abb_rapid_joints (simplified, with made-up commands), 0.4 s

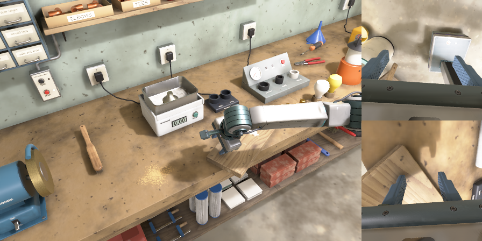R joints -10 60 117 -147 86 -16, 455 -544 52, 29 -35 -89, 57 -69 46, 54. L joints -17 145 122 133 -49 24, 450 378 308, 0 0 -100, 0 -100 0, 110. Torso joints 808. Camera 359 88 703, 26 -72 -64, -95 -29 -6
T_ROB_R: MoveAbsJ [-9.9,60.1,116.8,-147.3,85.9,-16.4], v10, fine, tool0;
T_ROB_R: g_MoveTo 54.0;
T_ROB_L: MoveAbsJ [-16.7,144.6,121.6,132.7,-49.2,23.7], v10, fine, tool0;
T_ROB_L: g_MoveTo 110.0;
Set_torso [808.0];

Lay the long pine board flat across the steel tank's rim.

T_ROB_R: MoveAbsJ [-10.1,62.9,118.7,-142.3,82.5,-10.9], v50, fine, tool0;
T_ROB_R: g_MoveTo 55.6;
T_ROB_L: MoveAbsJ [-16.7,144.5,121.6,132.7,-49.2,23.7], v10, fine, tool0;
